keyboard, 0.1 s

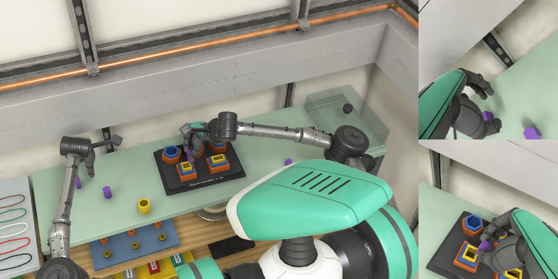R -53 1046 937, -27 96 -9, -30 0 95, 12, tips 15 33 124, 24 60 125, 6 59 125, -10 43 56, -22 42 51. L -345 1069 902, 0 100 0, 30 0 -95, 42, tips 15 -18 125, 24 -75 125, 6 -76 125, -10 -40 66, -22 -39 59. Base. Camera 1975, 0 73 69, 100 0 0

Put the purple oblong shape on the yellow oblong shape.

R> a1 s2 x12 L> a9 f8 s2
